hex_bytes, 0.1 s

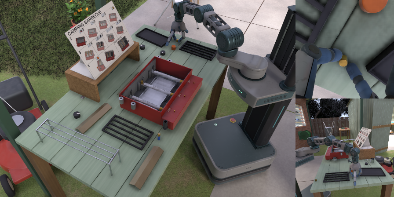R 215 1146 1737, 0 100 -1, -73 1 69, 18, tips 0 -20 156, 120 0 141, 0 18 156, -120 0 141. Base. Camera 1167, -1 72 69, 100 1 0

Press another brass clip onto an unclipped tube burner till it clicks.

800800800800800800E608008008008008008008007F47FF800800800800800800
